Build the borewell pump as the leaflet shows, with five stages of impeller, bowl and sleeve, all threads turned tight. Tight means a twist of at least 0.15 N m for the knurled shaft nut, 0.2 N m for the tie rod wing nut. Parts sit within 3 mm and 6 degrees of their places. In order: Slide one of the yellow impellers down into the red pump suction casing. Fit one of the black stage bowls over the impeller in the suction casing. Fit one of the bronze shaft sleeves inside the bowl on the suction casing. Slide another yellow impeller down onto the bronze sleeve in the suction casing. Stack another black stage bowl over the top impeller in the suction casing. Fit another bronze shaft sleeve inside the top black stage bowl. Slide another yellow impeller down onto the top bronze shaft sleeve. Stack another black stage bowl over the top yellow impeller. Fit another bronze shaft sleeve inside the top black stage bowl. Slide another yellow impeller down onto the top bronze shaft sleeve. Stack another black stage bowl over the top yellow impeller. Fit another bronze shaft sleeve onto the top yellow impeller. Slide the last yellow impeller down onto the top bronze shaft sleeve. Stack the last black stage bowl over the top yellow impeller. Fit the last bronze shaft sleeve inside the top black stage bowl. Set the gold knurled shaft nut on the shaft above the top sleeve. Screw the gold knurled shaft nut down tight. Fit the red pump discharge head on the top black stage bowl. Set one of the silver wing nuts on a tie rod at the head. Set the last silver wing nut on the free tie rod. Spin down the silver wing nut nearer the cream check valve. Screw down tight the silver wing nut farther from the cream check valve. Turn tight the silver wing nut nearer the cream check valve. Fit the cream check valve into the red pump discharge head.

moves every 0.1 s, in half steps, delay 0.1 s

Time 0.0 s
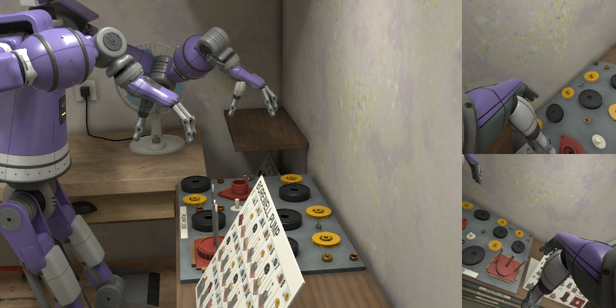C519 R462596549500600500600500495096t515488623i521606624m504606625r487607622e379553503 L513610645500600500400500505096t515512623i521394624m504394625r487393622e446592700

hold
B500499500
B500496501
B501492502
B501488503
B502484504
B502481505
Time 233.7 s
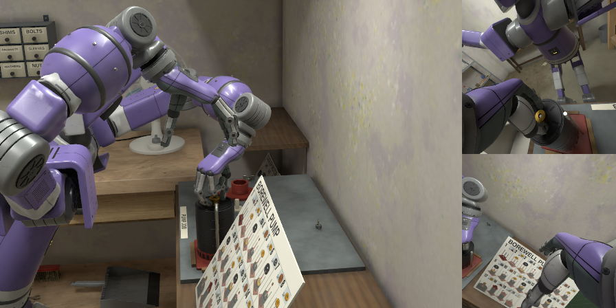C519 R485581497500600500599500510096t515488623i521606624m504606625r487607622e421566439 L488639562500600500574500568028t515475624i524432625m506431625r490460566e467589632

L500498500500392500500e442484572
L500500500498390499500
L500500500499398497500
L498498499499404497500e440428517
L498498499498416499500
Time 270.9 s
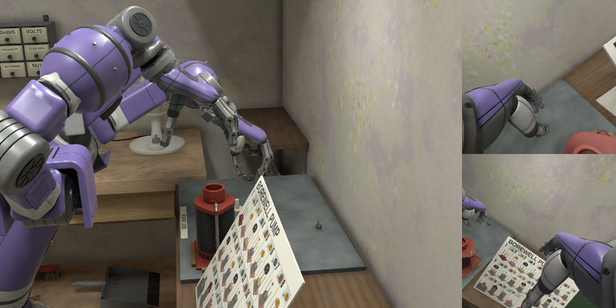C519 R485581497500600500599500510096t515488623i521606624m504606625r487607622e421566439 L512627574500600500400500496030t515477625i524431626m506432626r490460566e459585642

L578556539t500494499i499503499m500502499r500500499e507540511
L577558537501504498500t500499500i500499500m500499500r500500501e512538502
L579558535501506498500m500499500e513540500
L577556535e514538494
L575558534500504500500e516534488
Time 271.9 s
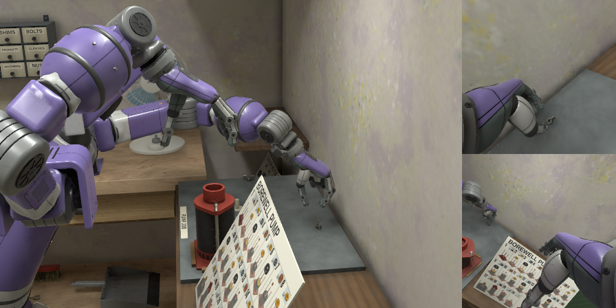C519 R485581497500600500599500510096t515488623i521606624m504606625r487607622e421566439 L553658594499600500400499504026t515474624i524433625m506433625r490460566e467605639

L508530500
hold
L501502498
hold
hold
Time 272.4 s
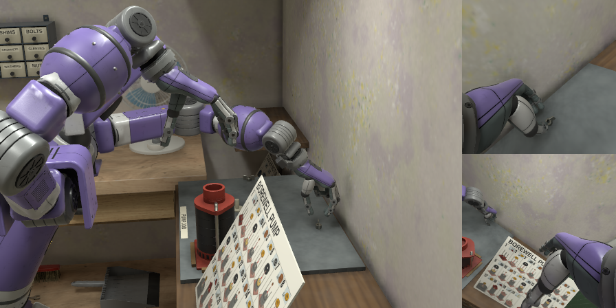C519 R485581497500600500599500510096t515488623i521606624m504606625r487607622e421566439 L555663594500600501400500505026t515474624i524433625m506433625r490460566e468609637

L500510500
L500522500498500499500e500504500
L500532500
L500534500
L500532500
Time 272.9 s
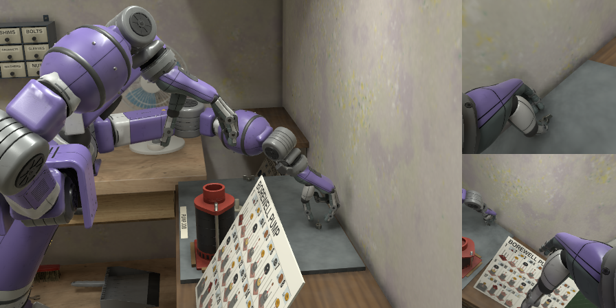C519 R485581497500600500599500510096t515488623i521606624m504606625r487607622e421566439 L555669594500600500400500505026t515474624i524433625m506433625r490460566e468611637

L500524500
L499514502
L500504500
hold
Lt499497500i500502500m500503500
Lt500495500i500504500m500505500
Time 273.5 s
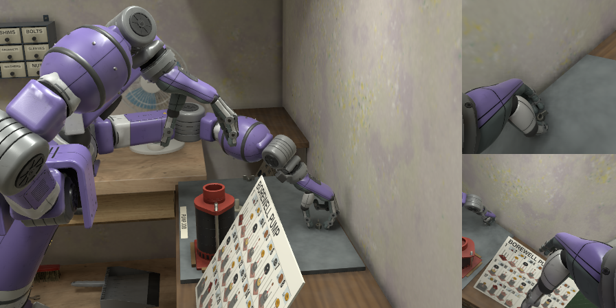C519 R485581497500600500599500510096t515488623i521606624m504606625r487607622e421566439 L555673594500600500400500505026t515474624i524433625m506433625r490460566e468613637

Li500504500m500505500
Lt500494500i500505500m500505500
Lt500494500i500505500m500505500
Lt500494500i500505500m500505500
Lt500493499i500505500m500505500
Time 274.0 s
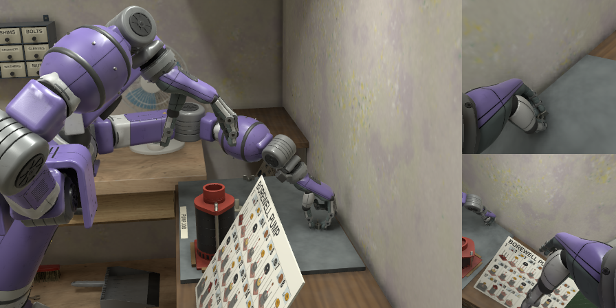C519 R485581497500600500599500510096t515488623i521606624m504606625r487607622e421566439 L555672594500600500400500505014t515469625i524440625m506441626r490460566e468613637

Lt500497499i500505500m500501500
Li500505500
Li500505500
Lt500492498i499502499m500504498r500500499
Lt501484496i499504498m499508497r500500497
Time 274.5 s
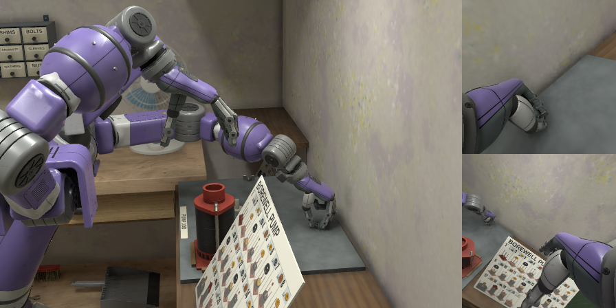C519 R485581497500600500599500510096t515488623i521606624m504606625r487607622e421566439 L555673594500600500400500505010t515468625i524445626m506442626r490460566e468613637

Lt502478492i498507496m499511495
Lt502477491i498508496r500500497
L500498500t502477491i498509496m500511494r500500497
L500484500t502479492m500512494r500500497
L498466499500498500500t501479492r500500497
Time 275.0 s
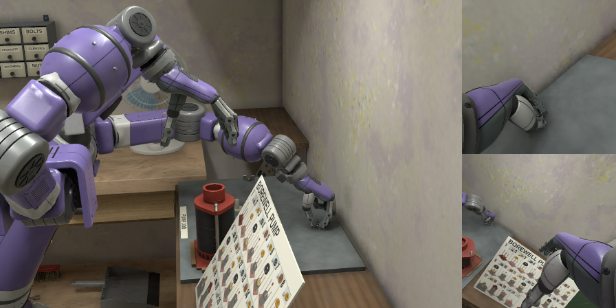C519 R485581497500600500599500510096t515488623i521606624m504606625r487607622e421566439 L555672594500600500400500505006t516465624i524445625m506442626r490460562e468613637

L488442492500496500500r500499497
L472428481500494500500e493458510
L452426466500488500500r500499497e490454512
L435434454500484500500e491456508
L430438451500482500500e495456503
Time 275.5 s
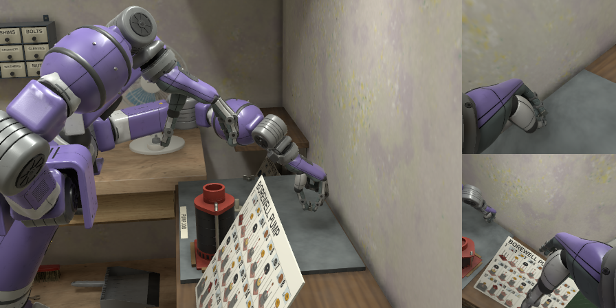C519 R485581497500600500599500510096t515488623i521606624m504606625r487607622e421566439 L547656588500600500400500497006t516465624i524445625m507442626r490459557e467605639

L430438449499482502500r500499499e495456494
L430440449499482502500e500458485
L430440449499482502500e502458480
L426440448499480502500e505456470
L426442447501480503500e504452466
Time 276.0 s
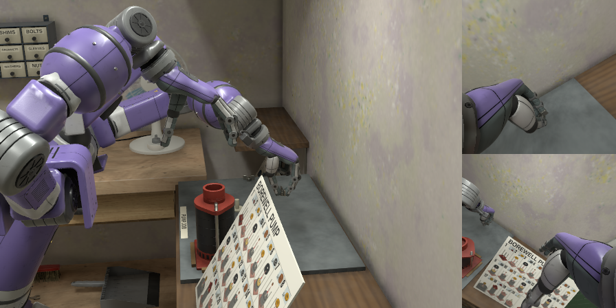C519 R485581497500600500599500510096t515488623i521606624m504606625r487607622e421566439 L528639575501600499402500480006t516465624i524446625m507442626r490458556e465593638

L421446444501478503500
L418456441499478502500
L417468438499480502500
L415478438501480503500e509462438
L415488438502480501500e509464432
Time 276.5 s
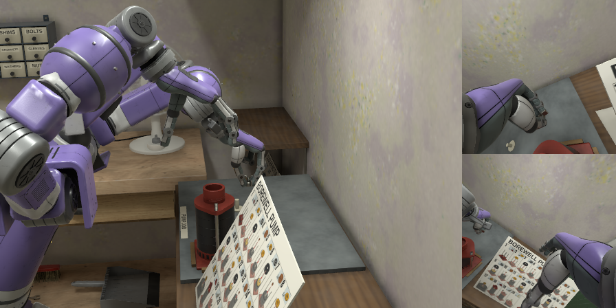C519 R485581497500600500599500510096t515488623i521606624m504606625r487607622e421566439 L506627560500600499408500462006t516465624i524446625m507442626r490458556e467582627

L420496441500480500500e503462430
L437500453499484502500e493458441
L457502470499490502500e492470460
L481502486
L495500496
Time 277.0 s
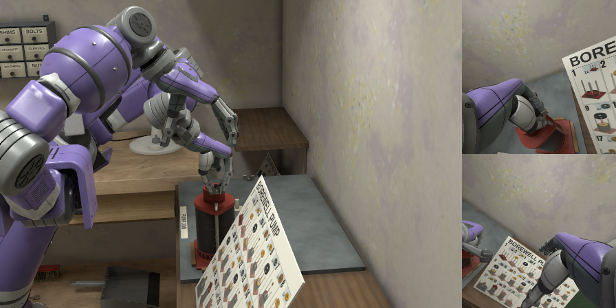C519 R485581497500600500599500510096t515488623i521606624m504606625r487607622e421566439 L490627548501600500414500449006t516465624i524446625m507442626r490458556e467572611

hold
hold
L501510498500494500500
L501520498500488500500
L501524498502486501500
L501524498500488500500
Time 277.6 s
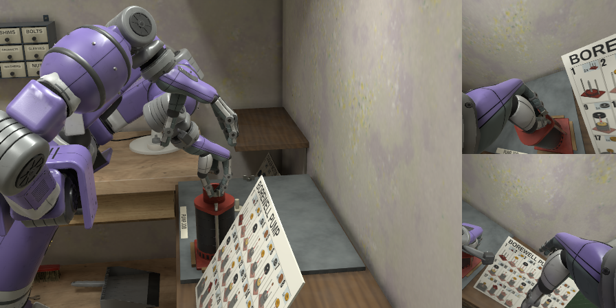C519 R485581497500600500599500510096t515488623i521606624m504606625r487607622e421566439 L489629548500600499416500446006t516465624i524446625m507442626r490458556e468573609

L500520500500492500500
L500516500
L500510500
hold
hold
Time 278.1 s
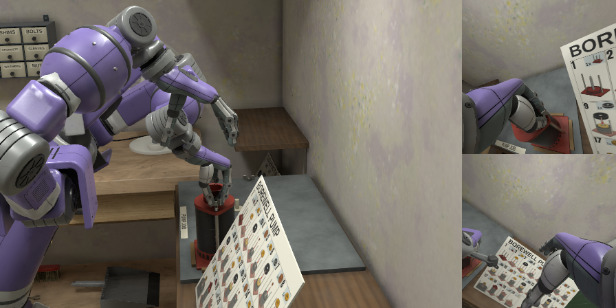C519 R485581497500600500599500510096t515488623i521606624m504606625r487607622e421566439 L490633548500600500420500440006t516465624i524446625m507442626r490458556e469575607

hold
L500502500
L500508500
L500510500
L500510500
hold
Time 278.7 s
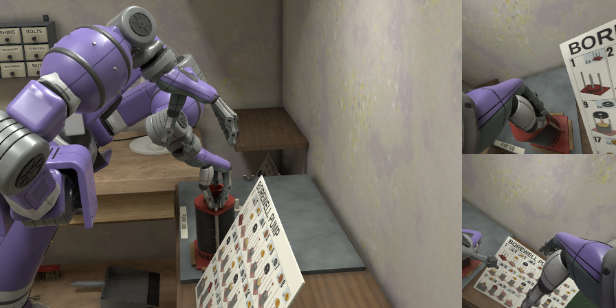C519 R485581497500600500599500510096t515488623i521606624m504606625r487607622e421566439 L490635548500600500420500440006t516465624i524446625m507442626r490458556e470576607

hold
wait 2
Lt501484495i498506498m498510496r500499500
Lt500495498i499502499m499504498r500499500
L500502500t500501500i500499500m500499500r500501500
Lt500501500i500499500m501498500r500501500
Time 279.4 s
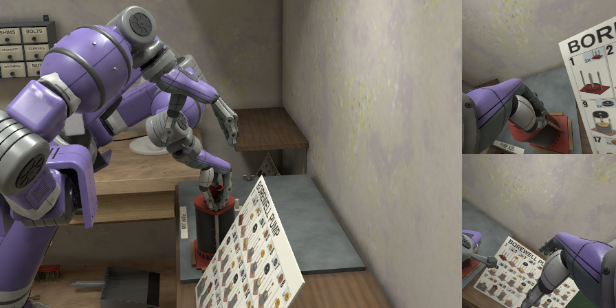C519 R485581497500600500599500510096t515488623i521606624m504606625r487607622e421566439 L490635548500600500420500440007t516465624i524445625m506442626r490457556e470576607

Lt500501500i500498500m501498500
Lt500502500i500498500m501498500
Lt500506500i500493500m500494500r500500502
Lt500505500i500492500m500494500r500501505
Lt500502500m499496500r500502506
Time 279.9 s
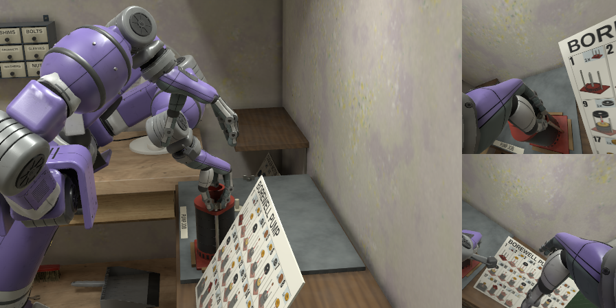C519 R485581497500600500599500510096t515488623i521606624m504606625r487607622e421566439 L490636548500600500420500440018t516471624i524439625m507436626r490458557e470576607

Li500498500m499500500r500502506
L500496500r500501505
L500482500
L501466504t499502500i500497500m500498500
L504448522500498500500r500500501
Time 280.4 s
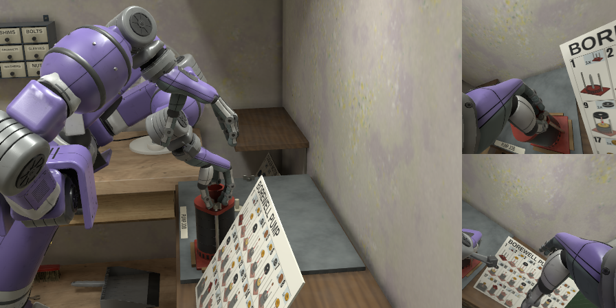C519 R485581497500600500599500510096t515488623i521606624m504606625r487607622e421566439 L490633548500600500420500440021t516471624i524435625m506435626r490460565e470576607

L507440544500494500500e476472543
L513458573500486500500t500501500e476482564
L516482597500482500500e475498580
L516500603500482500500e475512586
L517502606500482500500e471516585
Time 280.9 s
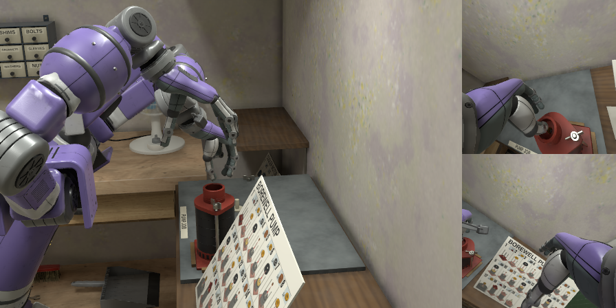C519 R485581497500600500599500510096t515488623i521606624m504606625r487607622e421566439 L492623566500600500426500432026t515474624i524432625m506433626r490460566e464572620

L517506606502484501500e468520582
L515512605502484501500e465524579
L516520603500482500500e465530573
L518524604500480500500e462530568
L516528602502480501500
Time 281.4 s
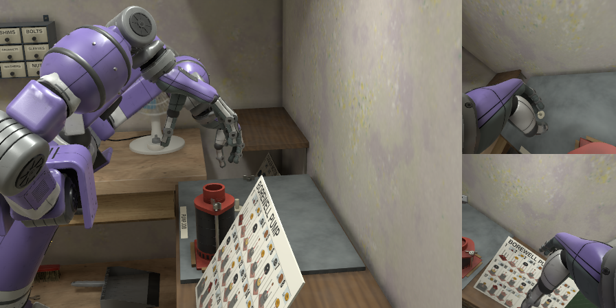C519 R485581497500600500599500510096t515488623i521606624m504606625r487607622e421566439 L497627594500600499439499421026t515474624i524432625m506433626r490460566e455578643

L515530599502482501500
L516532597502482501500
L516534597501482498500
L515536599501484498500e458528541
L515536599502484501500
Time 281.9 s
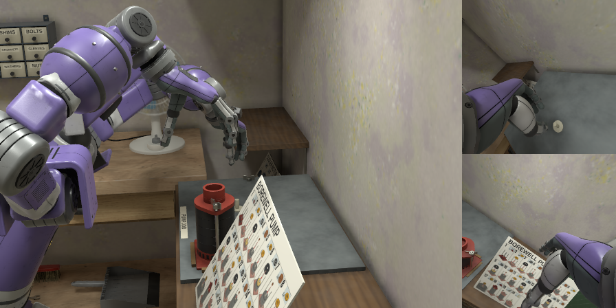C519 R485581497500600500599500510096t515488623i521606624m504606625r487607622e421566439 L501635622500600499453499412026t515474624i524432625m506433626r490460566e445588658

L516534597502484501500
L515536599500482500500
L515536599501482498500
L515536599501484498500e474518517
L515536599503484499500
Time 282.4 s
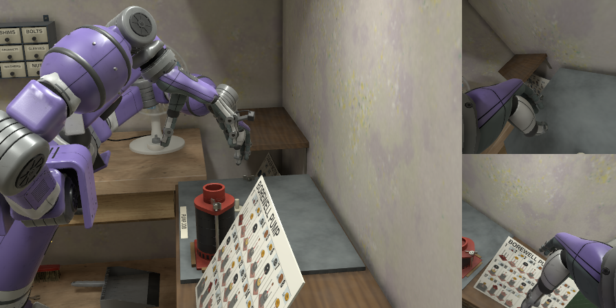C519 R485581497500600500599500510096t515488623i521606624m504606625r487607622e421566439 L505645649499600500468499405026t515474624i524432625m506433626r490460566e435596666

L516534602503482499500
L515536599500482500500
L514536595500484500500
L512536575503486499500
L509538557503488499500
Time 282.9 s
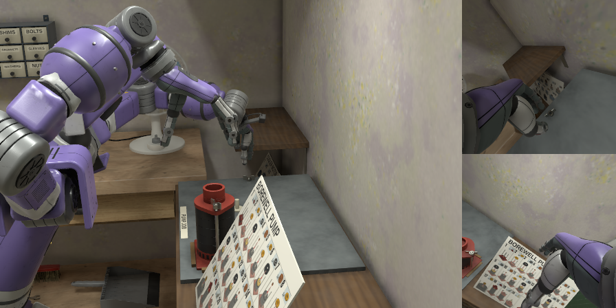C519 R485581497500600500599500510096t515488623i521606624m504606625r487607622e421566439 L509655675499600500483499402026t515474624i524432625m506433626r490460566e432601669

L507538532e509506497
L503536516
L501520504
L500508500
hold
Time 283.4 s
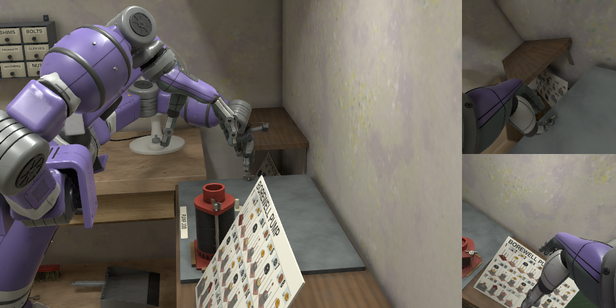C519 R485581497500600500599500510096t515488623i521606624m504606625r487607622e421566439 L510663681499600500486500401026t515474624i524432625m506433626r490460566e433603668

hold
L502512501
L504524499
L504532499498500499500
L504534499
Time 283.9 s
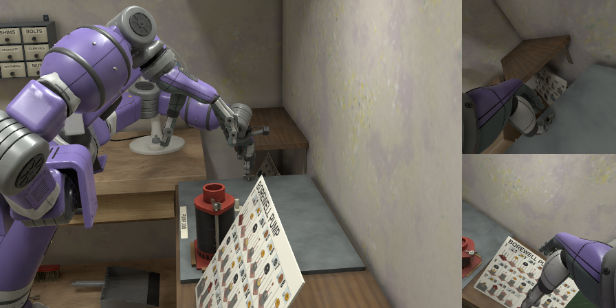C519 R485581497500600500599500510096t515488623i521606624m504606625r487607622e421566439 L511666681500600500486500401026t515474624i524432625m506433626r490460566e434604668

L503532499
L501524498
L500512500
hold
hold
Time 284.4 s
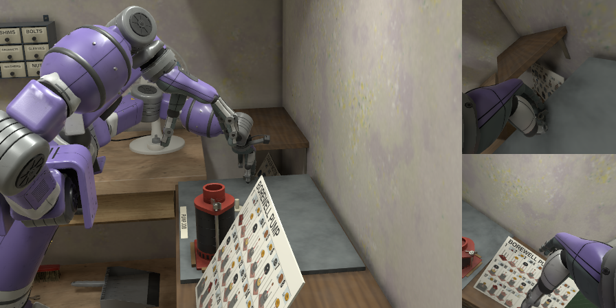C519 R485581497500600500599500510096t515488623i521606624m504606625r487607622e421566439 L511673681500600500486500401026t515474624i524432625m506433626r490460566e435607668

L500500500t500497500i500502500m500504500
Lt500494500i500504500m500506500
Lm500506500
Lt500495500i500504501m500506500
Lt500495500i500504501m500506500
Lt500495500i500505500m500506500
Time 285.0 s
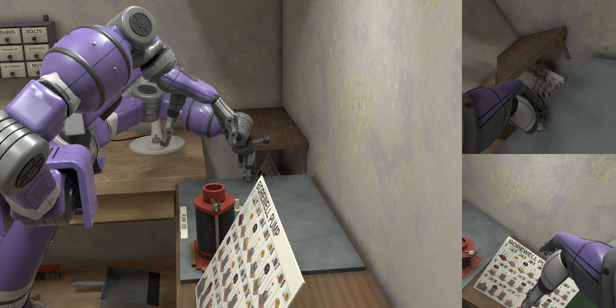C519 R485581497500600500599500510096t515488623i521606624m504606625r487607622e421566439 L511673681500600500486500401014t515467625i524437626m506440626r490460566e435607668

Lt500500499i500508499m500501499
Li500507500
Lt500498500i499503500m500503499
Lt501488497i499502498m500506498r500500499
Lt502480494i498505497m499509497r500500497
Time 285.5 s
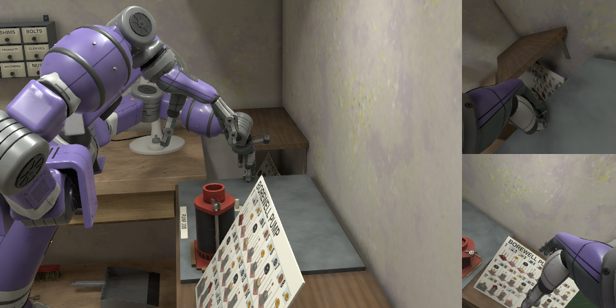C519 R485581497500600500599500510096t515488623i521606624m504606625r487607622e421566439 L511672681500600500486500401010t515468625i524443626m506442626r490460566e435607668

hold
L500498500t501484494i498507497r500500497
L500486500i498508497m500509496r500500497
L501470498t501485495
L497450489500502500500t500485495r500500497
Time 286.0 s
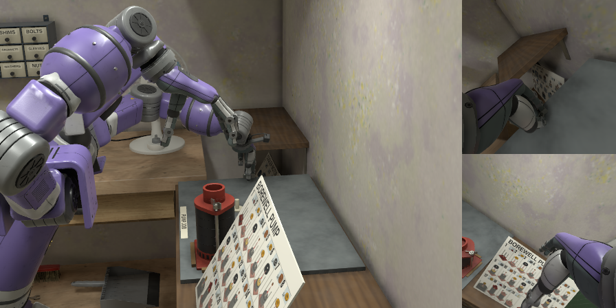C519 R485581497500600500599500510096t515488623i521606624m504606625r487607622e421566439 L511670681500600500486500401007t516464624i524442625m506443626r490460561e435607668

L494438473500504500500e487476502
L488442452500510500500r500499497e482476505
L485452434500518500500e484484505
L481456421500522500500t500484495i499509497r500499498e486486504
L481452412500522500500t501482493i498510496m500510495r500499499e494484500
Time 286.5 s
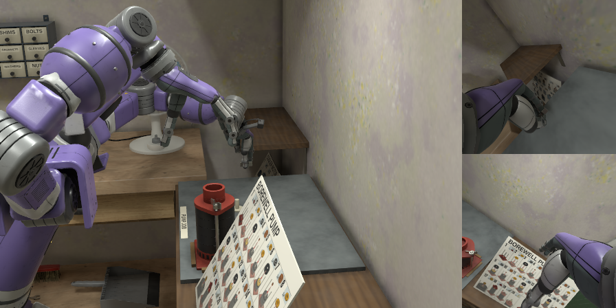C519 R485581497500600500599500510096t515488623i521606624m504606625r487607622e421566439 L509656669500600500476500403007t515464624i524442625m506443626r490459557e431602669

L480452412499522502500t501480492i498511496m500511494r500499499e499482497
L480454412499522502500t501479492r500499499e504480495
L480452412499522502500r500499499e509478492
L480452412499522502500r500499499e511476491
L480452412498522499500e515470486
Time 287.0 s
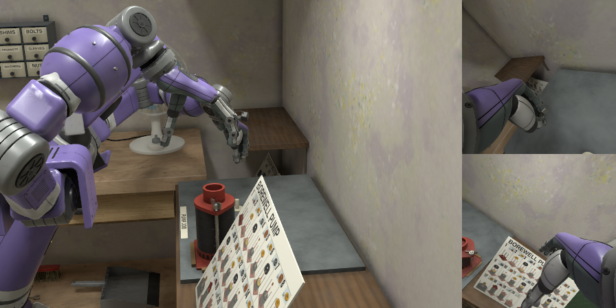C519 R485581497500600500599500510096t515488623i521606624m504606625r487607622e421566439 L503643645500600500457500410006t515464624i524443625m507443626r490458556e431597668

L480452410498522499500
L481456412499522502500
L481458412499522502500
L480464410499524502500e528464471
L477468405499526502500e532462466
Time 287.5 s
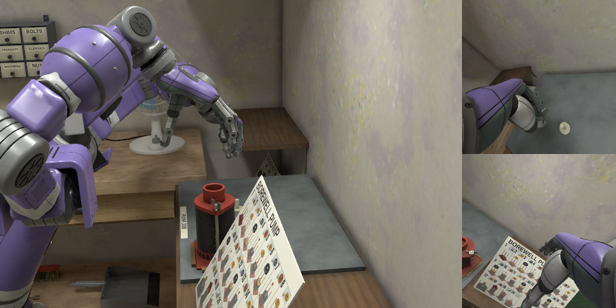C519 R485581497500600500599500510096t515488623i521606624m504606625r487607622e421566439 L497631621500600500439500421006t515464624i524443625m507443626r490457555e437589663

L477476400498524499500e535464461
L477484400498522499500e539466456
L478492403499522502500e543470451
L478496403499522502500e545472445
L478500403499522502500e543474442
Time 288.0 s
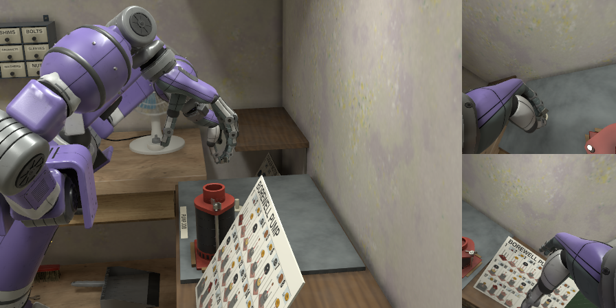C519 R485581497500600500599500510096t515488623i521606624m504606625r487607622e421566439 L491626595500600500423500436006t515464624i524443625m507443626r490457555e447579652

L480502410498522499500e537478442
L484502432498518499500
L490500459500510500500
L496500480499504502500
L500500494497502501500
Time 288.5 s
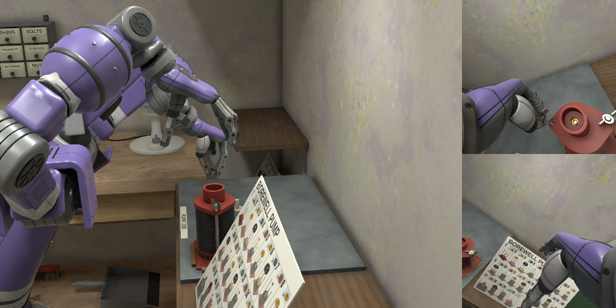C519 R485581497500600500599500510096t515488623i521606624m504606625r487607622e421566439 L487626577500600501414501448006t515464624i524443625m507443626r490457555e456574639

L500500500
hold
L500502500
L499510502500504500500
L497518501500508500500
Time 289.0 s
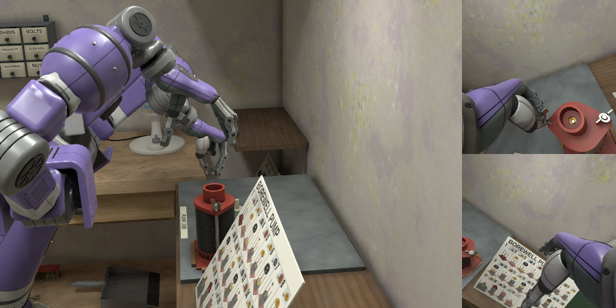C519 R485581497500600500599500510096t515488623i521606624m504606625r487607622e421566439 L487627576500600499414500449006t515464624i524443625m507443626r490457555e456574638

L497524501500510500500
L499526502501510498500
L499522502
L499516502500502500500
hold
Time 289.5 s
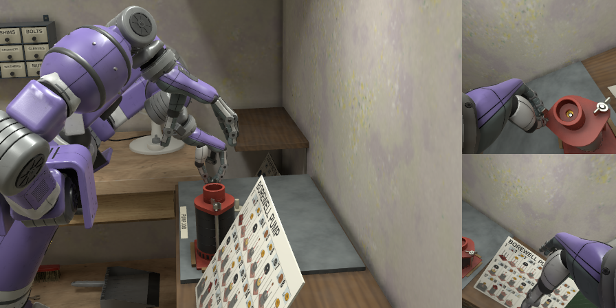C519 R485581497500600500599500510096t515488623i521606624m504606625r487607622e421566439 L486633577500600500411500455006t515464624i524443625m507443626r490457555e457578640

hold
hold
L500504500t502480492
L500508500
L500512500
L500510500
